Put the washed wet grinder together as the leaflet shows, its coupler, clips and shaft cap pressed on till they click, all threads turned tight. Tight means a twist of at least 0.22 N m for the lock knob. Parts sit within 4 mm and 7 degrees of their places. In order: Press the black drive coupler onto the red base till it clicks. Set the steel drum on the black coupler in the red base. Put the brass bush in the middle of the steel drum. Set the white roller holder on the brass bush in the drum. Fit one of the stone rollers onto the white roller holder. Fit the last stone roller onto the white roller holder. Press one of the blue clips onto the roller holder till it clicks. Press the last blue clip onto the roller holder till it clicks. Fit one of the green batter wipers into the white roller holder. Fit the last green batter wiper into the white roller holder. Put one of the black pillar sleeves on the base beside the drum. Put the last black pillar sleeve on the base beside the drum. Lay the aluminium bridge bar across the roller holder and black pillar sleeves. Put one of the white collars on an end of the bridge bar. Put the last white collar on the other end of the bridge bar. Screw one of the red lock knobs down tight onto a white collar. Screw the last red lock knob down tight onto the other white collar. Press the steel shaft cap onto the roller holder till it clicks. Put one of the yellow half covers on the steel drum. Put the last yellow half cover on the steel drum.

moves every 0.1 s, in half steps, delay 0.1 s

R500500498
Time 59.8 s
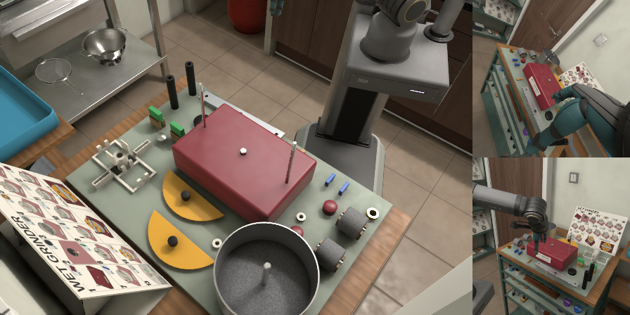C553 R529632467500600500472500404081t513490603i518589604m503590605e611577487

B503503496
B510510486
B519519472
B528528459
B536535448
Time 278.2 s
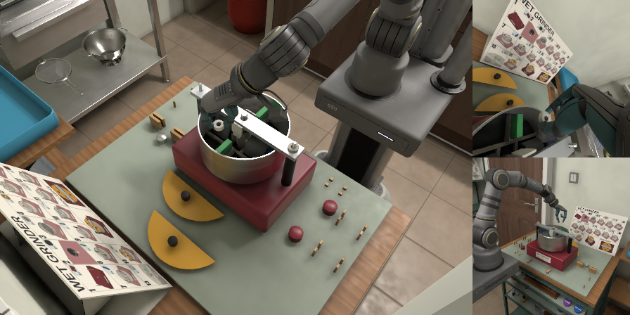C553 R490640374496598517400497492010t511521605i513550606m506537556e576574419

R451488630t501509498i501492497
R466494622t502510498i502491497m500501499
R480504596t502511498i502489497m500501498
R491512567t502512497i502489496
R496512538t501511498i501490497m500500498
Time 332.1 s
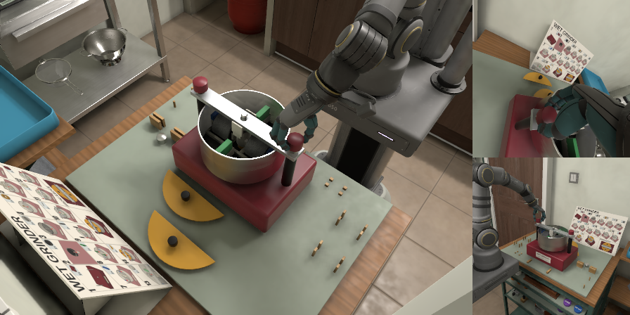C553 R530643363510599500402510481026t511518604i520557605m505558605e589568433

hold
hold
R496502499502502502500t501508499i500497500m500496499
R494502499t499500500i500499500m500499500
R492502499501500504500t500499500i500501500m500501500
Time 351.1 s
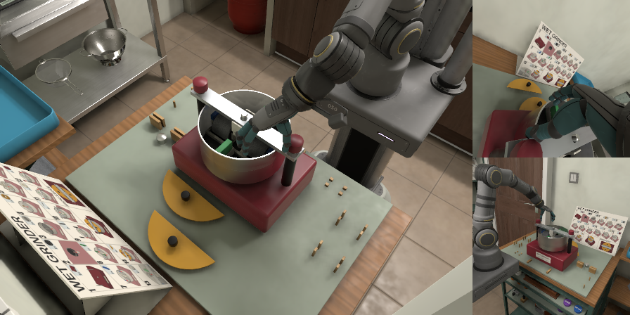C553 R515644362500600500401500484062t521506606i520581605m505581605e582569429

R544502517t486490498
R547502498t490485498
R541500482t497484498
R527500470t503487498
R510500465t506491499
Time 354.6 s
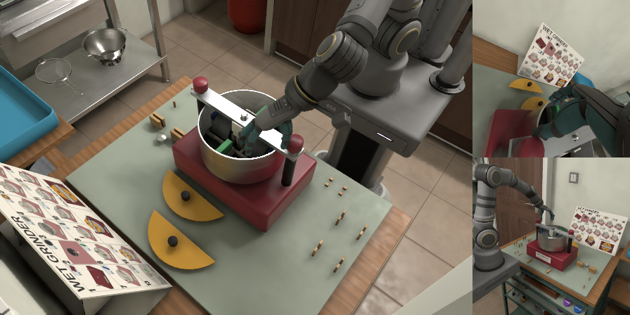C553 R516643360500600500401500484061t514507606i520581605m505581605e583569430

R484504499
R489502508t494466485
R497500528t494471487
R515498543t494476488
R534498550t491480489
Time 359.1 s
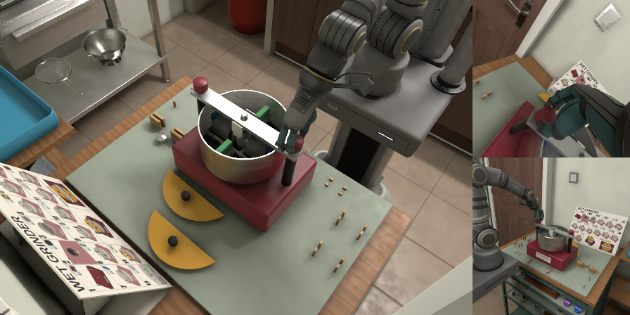C553 R529644363499600500431499428026t513518604i521556605m505556605e594568438

R500500502500538498500
R502500502500554498500
R502500502502568500500
R500500502502580500500
R500498502500586502500t509523493m499485494
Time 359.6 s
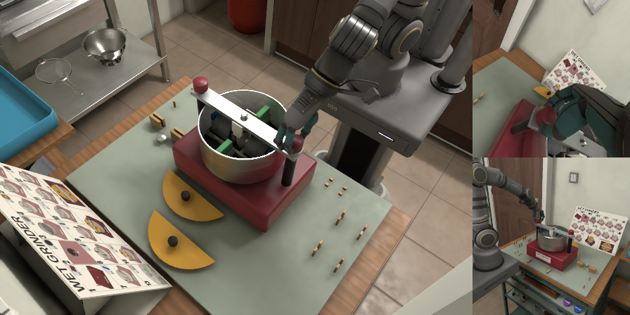C553 R530644363501600500412501452025t507519603i521556605m506557605e594568436

R497498504500588502500
R499498504500590502500t514523494m498484494
R499498504500590502500
R502498502500590502500t516523493e430516456
R502498502500588500500t517524492
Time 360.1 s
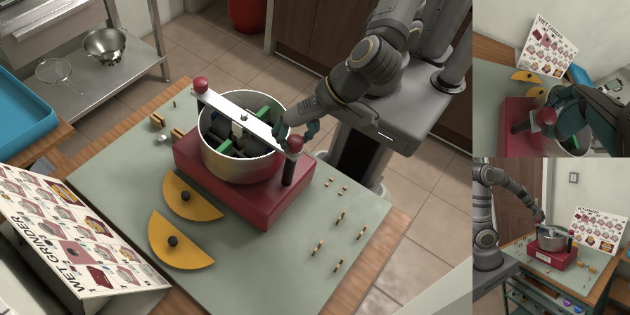C553 R530644363500600500400500509024t504519603i521554605m505557605e585569429

R502498498500584500500
R503498496500576500500t520524493i495485495
R501498492500560500500
R502498490500544500500t522523492
R500498490500528500500i497483494m501490495
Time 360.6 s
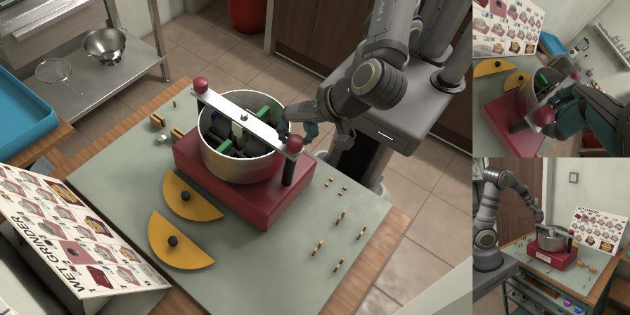C553 R530644365500600500417500556019t503522603i520556605m504552604e574573422

Rt511520494i498486495m501491496
hold
hold
hold
hold
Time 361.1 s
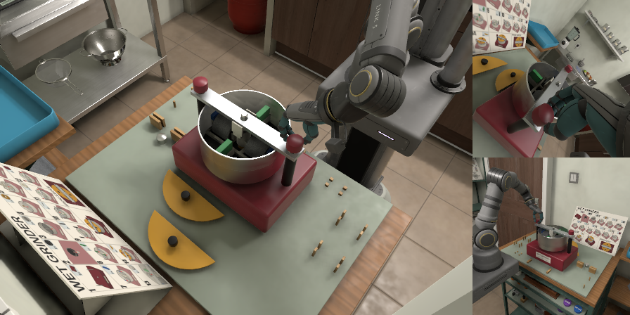C553 R530644365500600501423499564016t503525602i520556605m505550604e573574421

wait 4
Rt506510498i499492498m500496498
Rt501501500i500499500m500499500
Rt500499500i500501500m500501500
R496498487t501498500i500501500m500501500
Rt502498500i500501499m500501499
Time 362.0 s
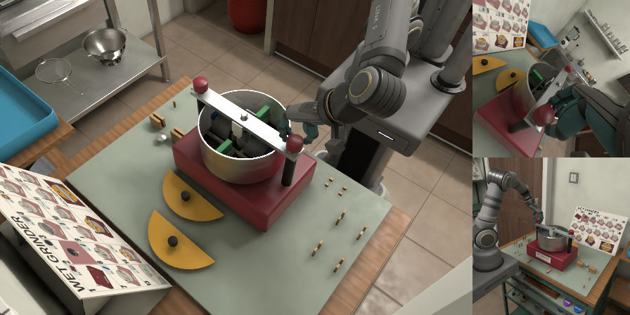C553 R530644364500600501423499564021t501523602i520559606m505554605e573574421

Rt502498500i500501499m501501499
Rt506492501i500506499m501508499
Rt510487502i500511500m501513500
Rt510489502m501514500
Rt506495501i500503500m501508500
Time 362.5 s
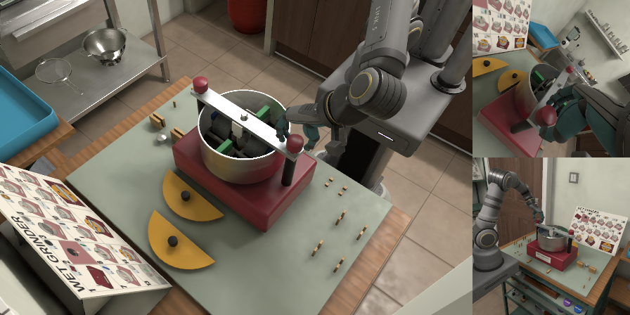C553 R530644363500600500423500564044t510511604i520569605m505567604e573574420

Rm500501501
hold
R498500500500496500500
R498500500500486500500
R498500500500468500500m500499500
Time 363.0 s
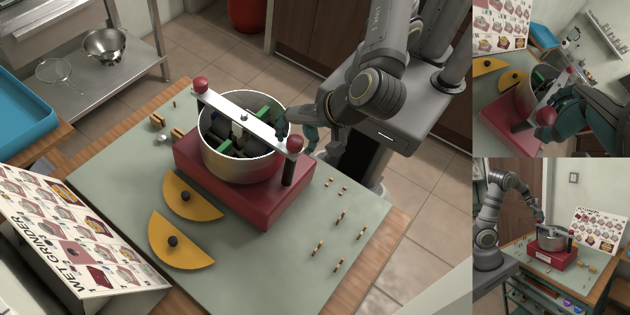C553 R530644363500600500421500562045t512510604i520568605m505568605e573574421

R500498502500450500500
R500498502500436500500
R500498502500428500500
R500498502500432500500
R498498502500444500500
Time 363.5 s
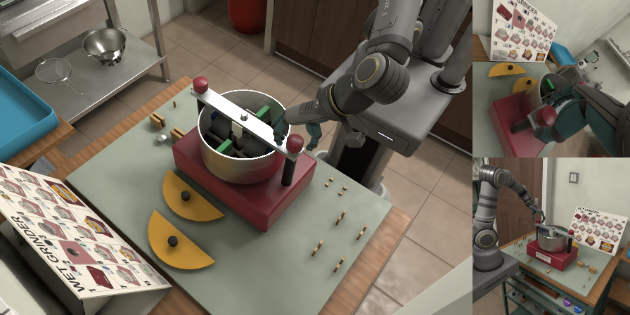C553 R530644363500600500403500525045t512510604i520568605m505568605e582570428

R498500500500462500500t501506501i500495501m500495500
R498500500500478500500t501511501i500489501m500489500
R498500500t500512500i500488500m500488500
Rt500511500i500488500m500489500
Rt500505499i500498499m500498499
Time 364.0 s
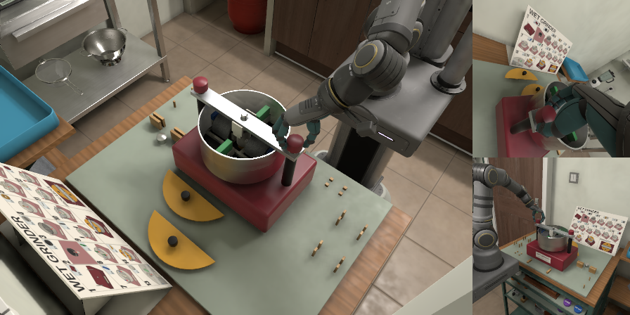C553 R530644363500600500400500508028t513518605i520558606m505559606e586569431

Rt501516496i499494498m500494497
Rt502526491i498490496m499489494
Rt502526490i498488496
Rt503528490i498485496m499485494
hold
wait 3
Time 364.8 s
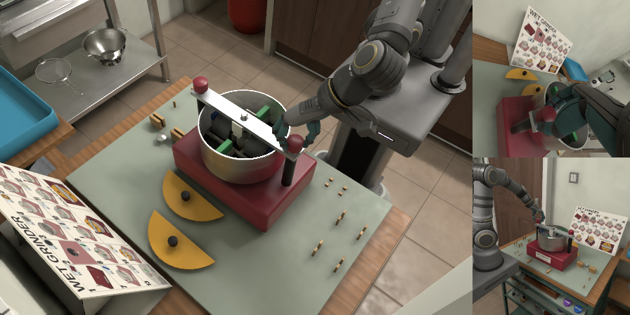C553 R530644363500600500400500508025t513520605i520557605m505558605e586569431

hold
hold
R497498504
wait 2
R498498502500510500500
R500498502500520500500
R500498502500536500500
R500498502500548500500
R500498502500556500500
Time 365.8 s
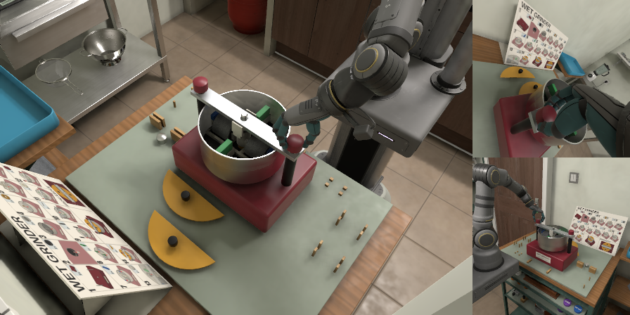C553 R530644363500600500402500520025t511520604i521557606m505558605e584569429

R500498502500558500500
R499498504500550500500
R499498504500540500500t510527491
R501498504t513527490
hold
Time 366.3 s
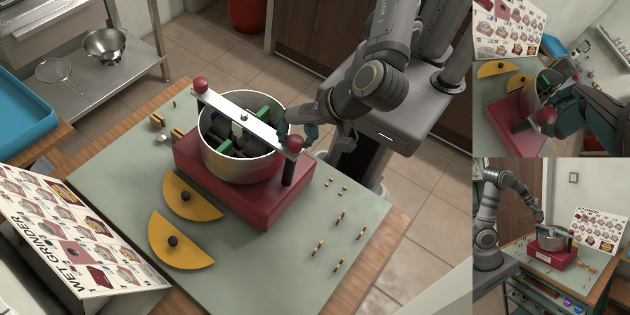C553 R530644363500600500414500550024t506521604i521557605m505558605e577572424

hold
R500498502t514528490
hold
Rt516528490i497486495
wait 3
Rt517528489i496485495
hold
Rt510516496i498492498m500492498
Rt500502500i501499500m500499500
Rt500499500i501501500m500501500
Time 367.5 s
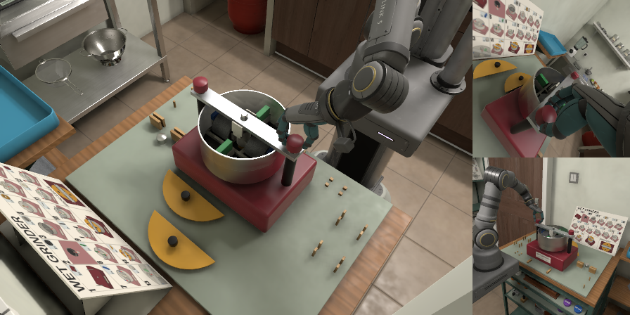C553 R530644363500600500415500552025t508520604i520557605m505558605e576572423

Rt500499500i500501500m500502500
Rt501499500i500502500m500502500
Rt501498500i500502500m500502500
Rt503492500i500508500m500507500
Rt504491500i499509500m500509500
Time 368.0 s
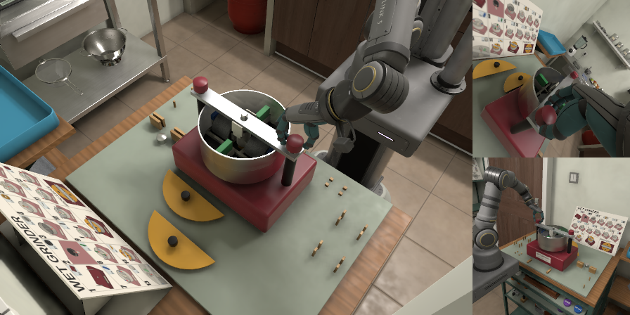C553 R530644363500600500415500553031t507517604i521560606m505561605e576572423

Rt504493500i499507500m500506500
Rt503497500
Rt502500500
hold
R498496500
R498488500
R498474500
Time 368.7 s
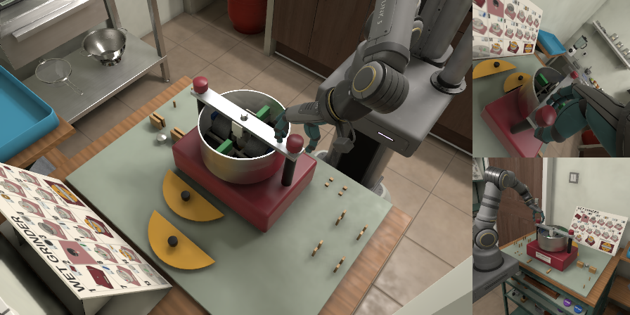C553 R530644363500600500415500553045t512510604i520568606m505568606e576572423

R498458502
R489450504t501503500i499499499m500499499
R470452511500496500500t501511499i499495499m500495499
R440462521500490498500t501503500i500499500m500498500
R410472530500482498500t500499500i500499500
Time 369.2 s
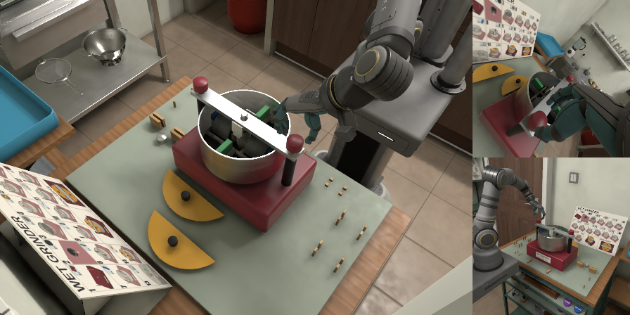C553 R528636364500600500415500552037t513516604i520566605m505566605e578571425

R386482538500474500500i500501500
R371494544500468500500m500501500
R365508545500460500500
R365520547500452500500e464506522
R367530547498444500500
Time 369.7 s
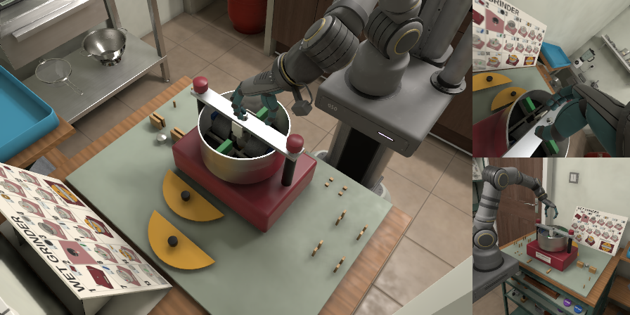C553 R507634371501600500407501537041t513513604i520566605m505566605e575572428

R373538548498438500500
R378542551498432500500
R388544553498430500500
R396544556498430500500
R401544559500428500500
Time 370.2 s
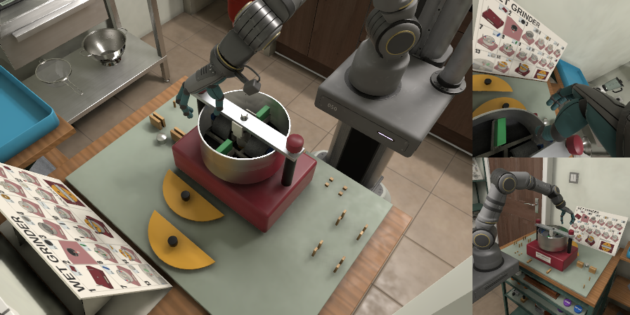C553 R480642382503600501401503490041t512513604i520566605m505566605e563575435

R406546566500428500500
R409546572500428500500e411570589
R414552579498430500500
R418564582498432500500
R426582579498434500500
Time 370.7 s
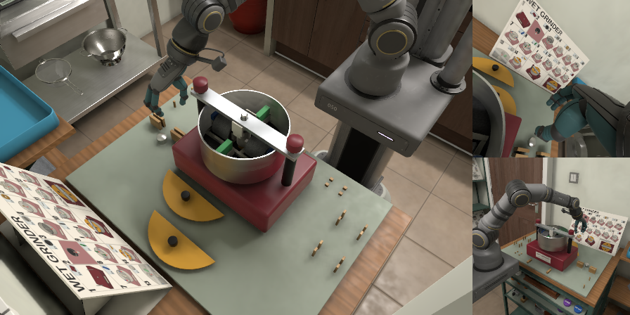C553 R464650394503600503415504448041t512513604i520566605m505566605e549585447

R437602573500440500500
R452618561500446500500
R464628547500454500500
R477632531502462500500
R487626520502470500500
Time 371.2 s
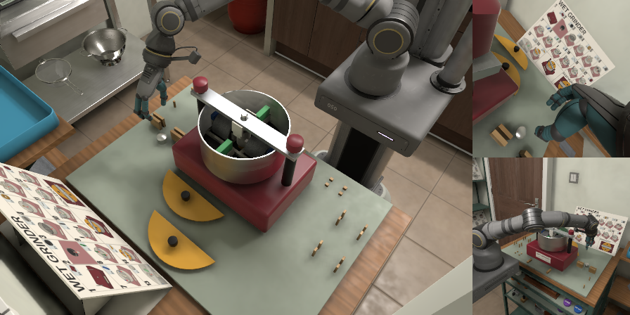C553 R451670408503600504443505418041t512513604i520566605m505566605e534609458

R492610511502478500500
R497586506500484500500
R500558502
R500532500
hold
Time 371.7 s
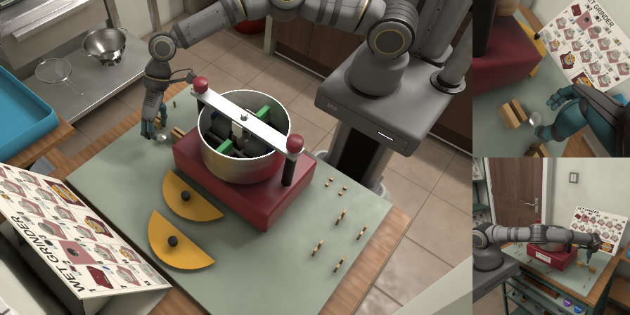C553 R450691411503600504456505410041t512513604i520566605m505566605e530625456

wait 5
R500498498
hold
hold
R504516499502498500500
R509532497
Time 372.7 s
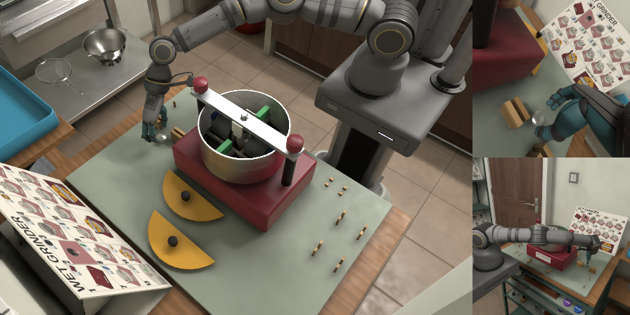C553 R449693411502600504457505410041t512513604i520566605m505566605e530626456

R509538497
R504534499
R502522500
R500512500
hold
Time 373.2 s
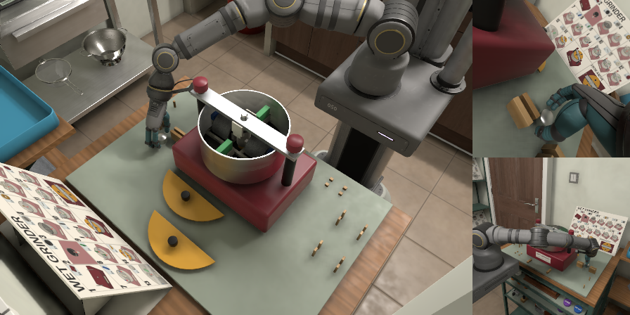C553 R451699411502600505458506410041t512513604i520566605m505566605e529628456

Rt500503500i500498500m500497500
Rt500505500i500496500m500495500
Ri500495500m500495500
Rt500504500m500495500
Rt500504500i500496500m500495500
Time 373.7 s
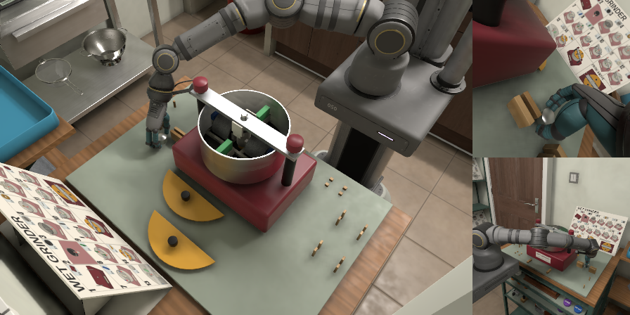C553 R450699411502600505458506410033t513517604i520562605m505562605e529628456

Ri500496500m500495500
Rt500503500i500496500m500495500
Rt500504500i500496500m500495500
Rt500499500i500496500m500499500
Ri500496500
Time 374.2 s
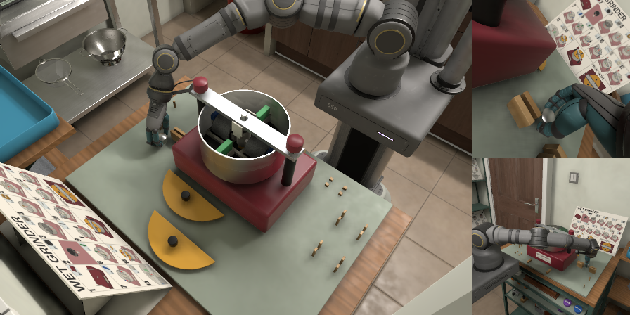C553 R450699411502600505458506410025t513519604i520557605m505556606e529628456

Ri500496500m500501499
Rt500502500i500501500m500498499
R500500500t501513497i500497499m500494498
Rt502519495i499494498m500491497
Rt501514497i499495499m500493498
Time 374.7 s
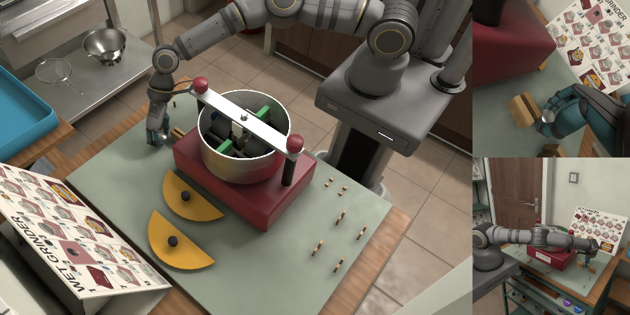C553 R450699411502600505458506410022t513520604i520555605m506555605e529628456

R500494500t501515496i499493498m499492497
R500486500t501517495i499492497m499490496
R500476500t501519494i499491497m499489496
R500466498t501520494i499490497m500489496
R500464498t501521493m500489496
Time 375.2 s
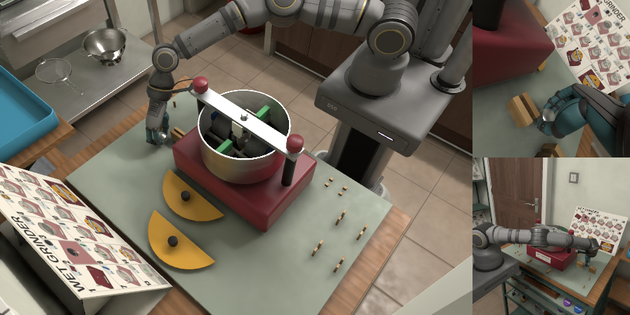C553 R450697411502600505457506410020t513522604i520554605m505555605e529627456

R500466498i498490497e507488509
R500476498t502522493m499488495e505492507
R500486500t502522493
Rt502523493
Rt502523492i498489497m500487495
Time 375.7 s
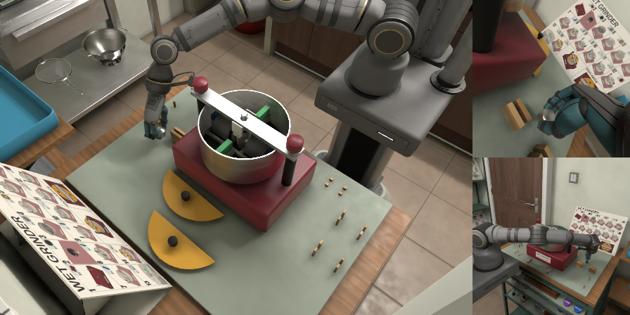C553 R450692411502600505457506410020t513522604i520554605m504555605e530625457

Rt502524491i498489496
Ri498488496m500486494
R500490498t502525491
R500474498500502500500
R503448496500508500500t502526490i499487495
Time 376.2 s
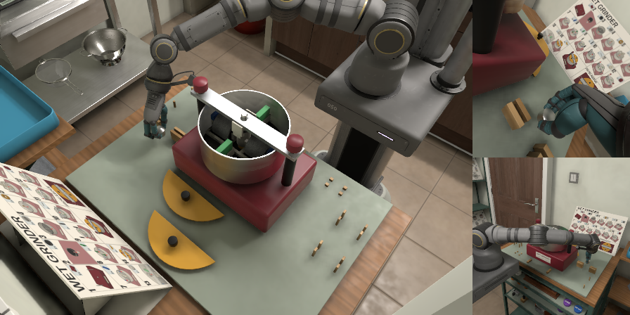C553 R450691411502600505457506410019t513522604i519554605m504555605e530624457

R503420496500512500500m501485493
R508396489500520500500t502527489
R515378482500526500500
R527372468498536500500
R542376454498544500500
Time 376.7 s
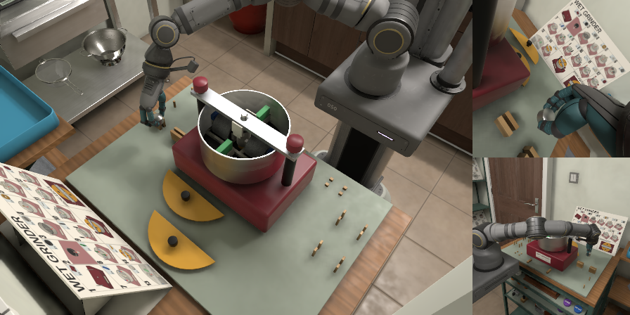C553 R452673409503600505447506415019t513522604i521553605m506555605e535609458

R557388438498554500500
R568400428498560498500
R579410426498566498500e587384437
R587416425498568498500e597394427
R598424431498568500500e605406426
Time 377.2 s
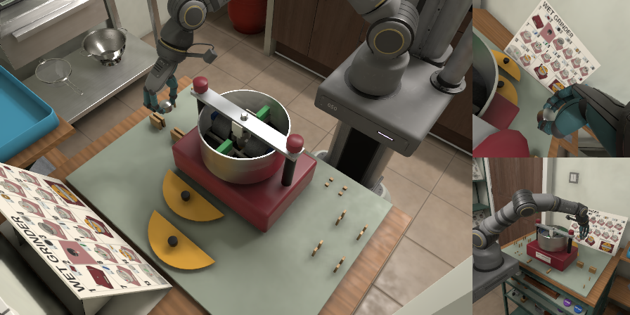C553 R464652396505600502419505442019t513522604i521553605m506555605e550585448

R609432439498564500500
R619444451498556500500
R629456464498548500500
R629470476500538500500
R626484486500530498500
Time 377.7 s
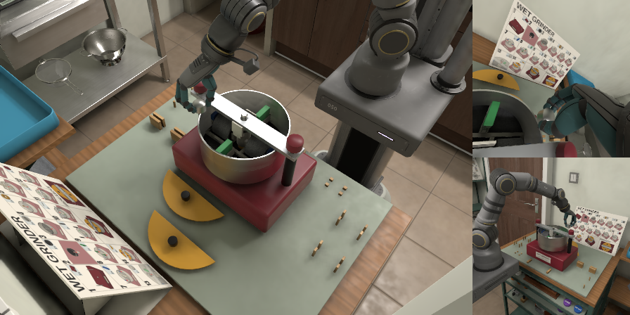C553 R484641385505600499403505476019t513522604i521553605m506555605e569572438

R605498493500522498500
R578510496500514498500
R549514498500508498500
hold
hold
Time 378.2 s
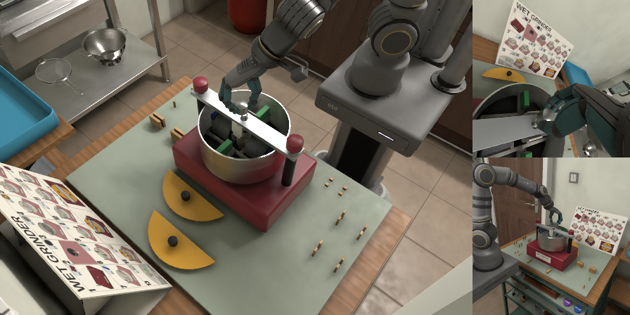C553 R505640383505600498400504491019t513522604i521553605m506555605e588568434

Rt504527490
R500500500
hold
hold
R498502502
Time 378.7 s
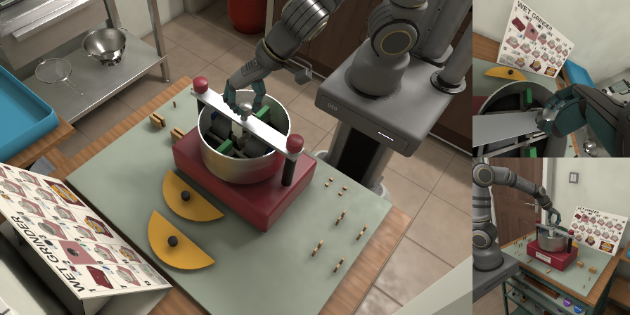C553 R506641383505600499400505492019t514522604i521553605m506555605e588568434

R496506501502500498500
R496514501
R496520501
R498524500
R498526500
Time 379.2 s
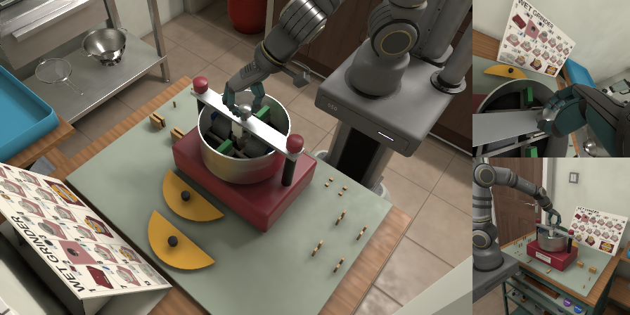C553 R506643384506600500401506492019t514522604i521553605m506555605e587568434

R500528500
R500528500
R500520498
hold
R502506498
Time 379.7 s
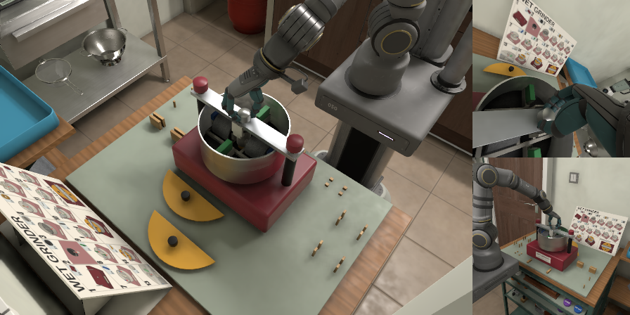C553 R505646384505600499400505492019t514522604i521552604m506555604e584568435

R502498498
hold
R502498498
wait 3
R500494498t502524492i497490497m499486494
R500492498t501521493i497491497m499487495
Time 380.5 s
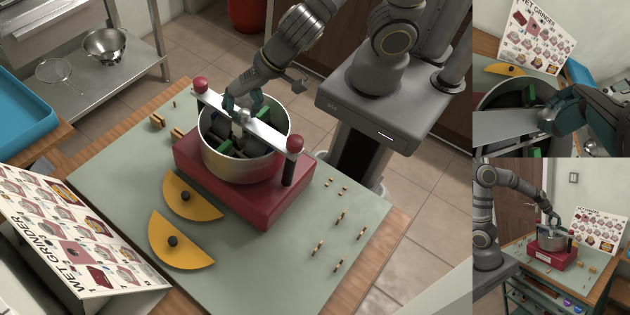C553 R505646384505600500400505492019t514522604i521553604m506555605e585568434

Rt501519494i497492498m499488495
R500492500t501518494m499489495
Rt501517495i499492498
hold
Rt501516495
hold
Rt502526490i498487495m499485493
R500498498t504538481i497481492m498479489
Rt501521493i498490496m499489495
R500498498t500499500i499501500m499500500
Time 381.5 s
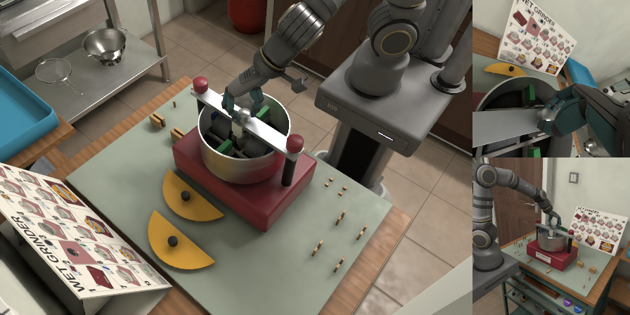C553 R505646384506600500401506492020t514522604i521553605m506555605e585568434

Ri499502500m499501500
Rt500498500i500502500m500502500
Rt500498500i500502500m500502500
R500500500t500497500i500503500m500502500
Rt500493500i500509500m500508500
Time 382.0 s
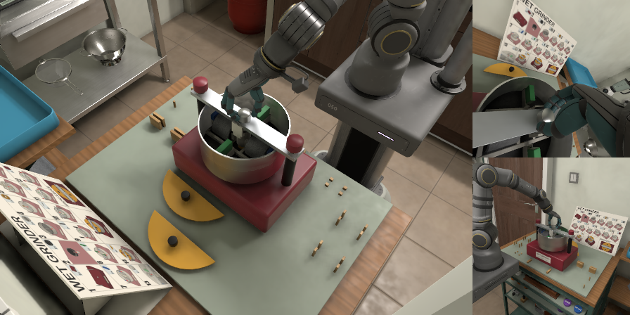C553 R505645383506600499401506492026t514519604i521556605m506558605e585568434

Ri500510500m500509500
Rt499495500m500506500
Ri499503500
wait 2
R500496500
R500486500
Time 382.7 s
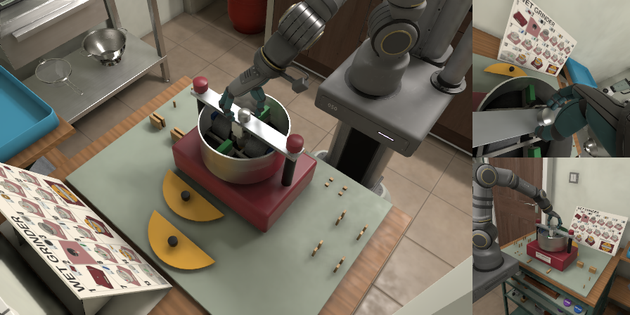C553 R505646383506600500401506492041t513512604i520566605m506566605e585568434

R496474499
R492460497500502500500
R476458488500506500500t500502500m500499500
R452468474500512498500t501513498i500494499m499494498
R422484459498520498500t500503500i500498500m500497500
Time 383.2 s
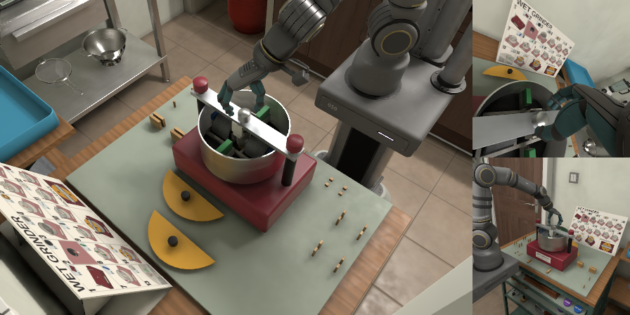C553 R504639382506600499400506493040t513513604i520566605m506566605e583569435

R394502444498534498500t501511499i500495500m500494499
R383522436500548498500t499497501i500500501m500500501e340570460
R387544435501560496500
R402568442501570496500
R421584451501574496500t500497500m500501500
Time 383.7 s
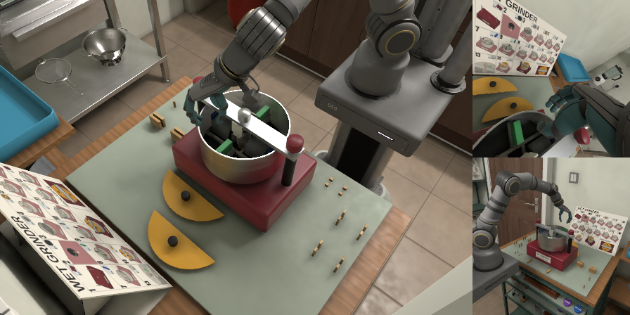C553 R483642371509600497403510521032t513518605i520562606m505562605e554582426

R439600462500576498500
R456614471500574498500
R469628479498570498500
R478638484498564498500
R485640492498552500500
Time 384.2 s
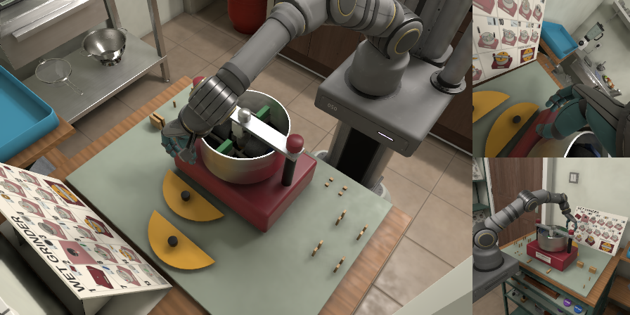C553 R472663364510599492426513566034t513516605i520563606m505563605e542606408

R491636494498540500500
R494616497498526500500
R496590499
R498560500
hold
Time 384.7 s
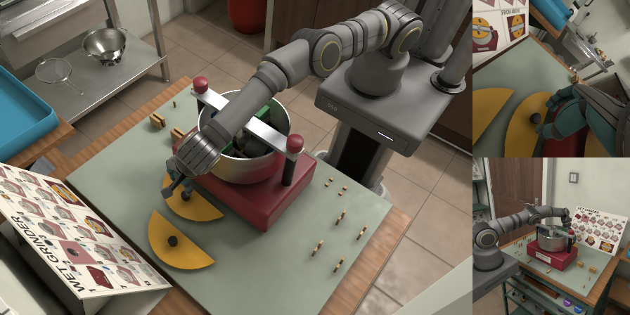C553 R471686363509599489443514581034t513516604i520563606m505563605e540623402

R500514500
hold
hold
hold
hold
